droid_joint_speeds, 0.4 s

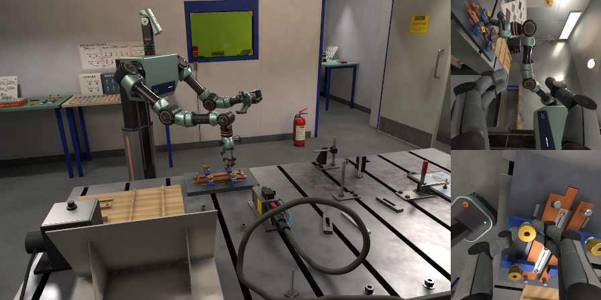R joints 46 -5 50 -3 -96 38, 640 -191 67, 0 0 -100, 82 -57 0, 20, tips 0 -19 144, 12 17 146, -12 19 146. L joints 30 19 74 107 -99 100, 546 145 295, -6 -100 -4, -7 -3 100, 64, tips 0 41 146, 12 -40 147, -12 -40 147. Torso joints 774. Base. Camera 1370 -1575 707, -44 83 -34, 89 46 -4

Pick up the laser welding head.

[0.01, -0.01, -0.02, -0.01, 0.01, 2.09, 0.96, 0.000, 0.000, 0.000, 0.000, 0.000, 0.000, 0.000, 0.000, 0.000, 0.00, 0.00, 0.00, 0.00, 0.00, 0.00, 0.49, 0.000, 0.000, 0.000, 0.000, 0.000, 0.000, 0.000, 0.000, 0.000, 0.000, 0.000, 0.000, 0.000]
